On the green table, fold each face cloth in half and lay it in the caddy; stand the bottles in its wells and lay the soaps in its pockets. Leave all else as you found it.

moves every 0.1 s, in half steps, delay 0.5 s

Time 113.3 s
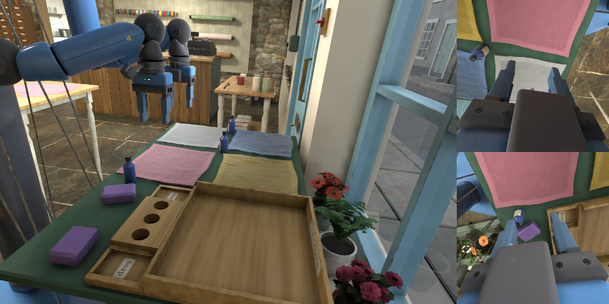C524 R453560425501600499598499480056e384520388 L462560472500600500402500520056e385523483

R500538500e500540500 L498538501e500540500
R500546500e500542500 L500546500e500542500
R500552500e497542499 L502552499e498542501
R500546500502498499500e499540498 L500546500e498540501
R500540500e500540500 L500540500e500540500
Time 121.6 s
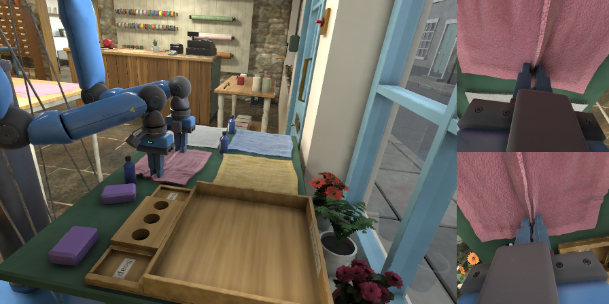C524 R452602424500600500598500480009e382556387 L462602472500600500402500520007e384558483

hold
hold
hold
hold
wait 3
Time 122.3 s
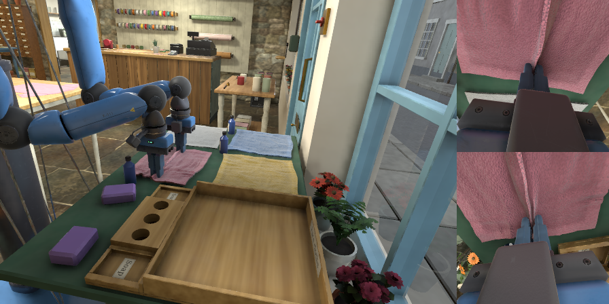C524 R452602424500600500598500480009e382556387 L462602472500600500402500520004e384558483

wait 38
R503498501 L500496500
R503492501499500498500 L502490499499500498500
R502482499499500494500 L504482500499500494500
R502474499498500492500 L504474500498500492500
R505464497498500490500 L504464498497500488500
R507456497496500486500 L505456497496500486500
R508454498496500486500 L508454498498500486500
R510452498498500486500 L510454498498500486500
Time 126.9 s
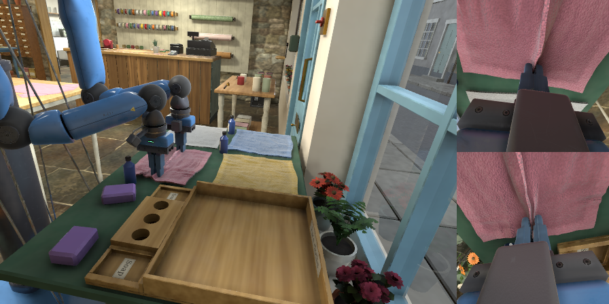C524 R453601424502600500598498480008e382556387 L462601472501600500402501520004e384558483

R514452496498500486500 L512454497496500486500
R514454496497500484500 L512454497495500485500
R514454496497498484500 L514454496497500484500
R515454495495498485500 L515454495497500484500
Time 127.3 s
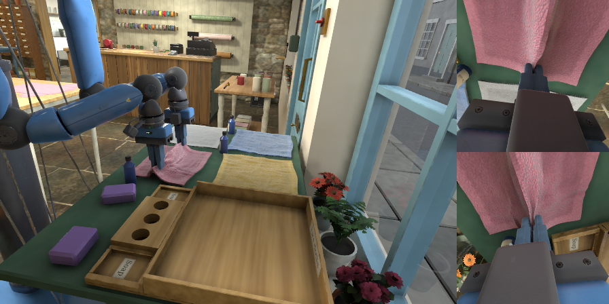C524 R454594424509600498598491480008e381556387 L463594471509600498402509520004e382558484

R517454494495500485500 L517454494497498484500
R519456493497500484500 L519456493497498484500
R521456492497500484500 L520456491497498484500
R523456492497498484500 L520456491497500484500
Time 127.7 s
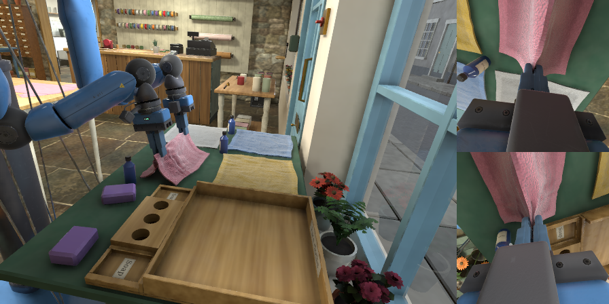C524 R456584423520598497596480480008e381556387 L466584471520598495404520519004e381558484

R523456489497498484500 L523456492496500482500
R525456488496500482500 L523456492496500482500
R526456490496500482500 L524456491497498484500
R524460491498500486500 L524460491498498486500
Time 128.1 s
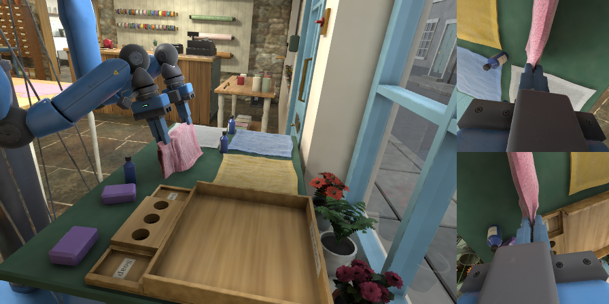C524 R460574422532595494593468482008e381556388 L469574470531595494407532518004e382558484

R523466492497500488500 L522466490498500486500
R521474492497500488500 L516474492498500487500
R513482494498498492500 L512482497498500492500
R505488497500498496500 L507488497
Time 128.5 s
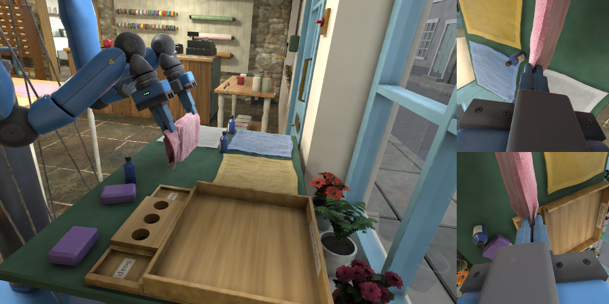C524 R465564420543590492588456483008e383555389 L474564468543590491412544517004e385558483

R502494499 L504492498499500498500
R502498499499500498500
hold
hold
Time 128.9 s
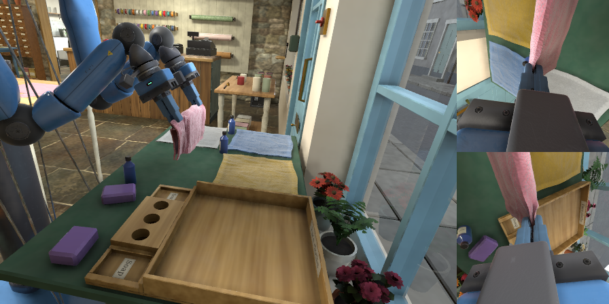C524 R470557418552585490583447485008e385555390 L479557466552585491416553515004e388558483

hold
hold
hold
hold
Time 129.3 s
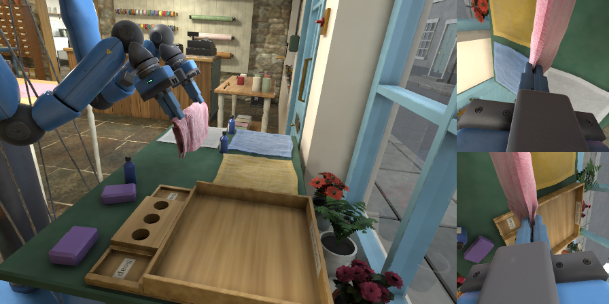C524 R471555418554584491582445485008e385555390 L480555465553584490417554515004e389558482

L500500500
hold
hold
hold
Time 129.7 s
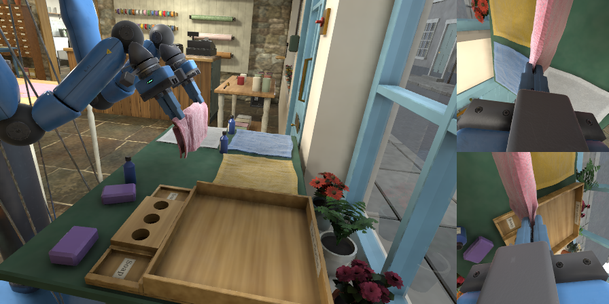C524 R471555418554584491582445485008e385555390 L480555465553584490417554515004e389558482

hold
hold
hold
hold
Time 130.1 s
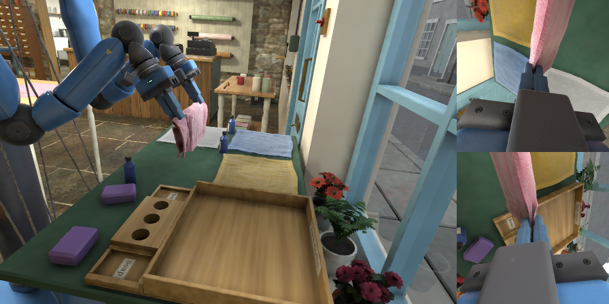C524 R471555418554584491582445485008e385555390 L480555465553584490417554515004e389558482

hold
hold
hold
hold
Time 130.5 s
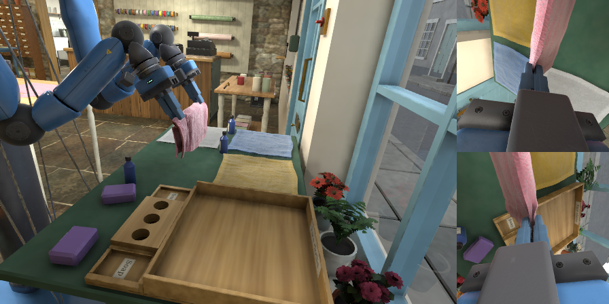C524 R471555418554584491582445485008e385555390 L480555465553584490417554515004e389558482

hold
hold
hold
hold
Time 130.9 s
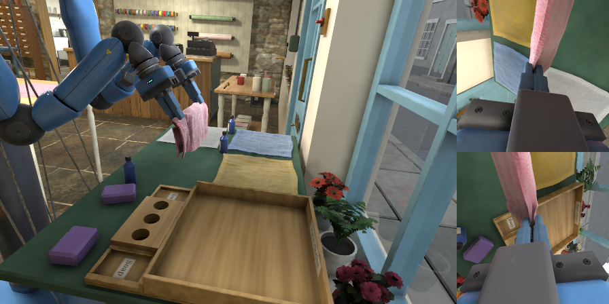C524 R471555418554584491582445485008e385555390 L480555465553584490417554515004e389558482

hold
hold
hold
hold
